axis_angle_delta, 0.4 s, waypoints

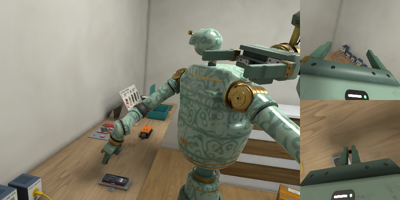R 518 -107 69, 30 -28 -91, -66 -75 1, 11. L 394 482 594, 100 -3 -7, -2 -99 16, 110. Base. Camera 666 784 608, -37 -90 -24, -93 36 6

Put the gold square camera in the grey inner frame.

right position: -0.5 7.1 -1.1; rotation: -0.01 0.02 1.00 5.7; gripper: 0.9
left position: 0.0 0.0 0.0; rotation: -0.21 -0.46 -0.87 0.1
base: 0.0 0.0 0.0
